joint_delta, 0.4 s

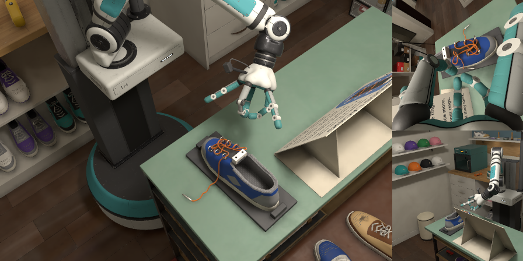R joints -30 23 101 -52 74 -45, 593 90 170, 28 -71 -65, -3 67 -74, 12, tips 0 -14 133, 113 -37 129, 8 11 133, -8 11 132, -112 -37 129. Torso joints 613. Base. Camera 1087 -420 1114, -48 33 -81, 66 75 -8

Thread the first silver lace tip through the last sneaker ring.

R499523492487510067499t500500500i500500500m500500500r499500501l500500500 B500500500
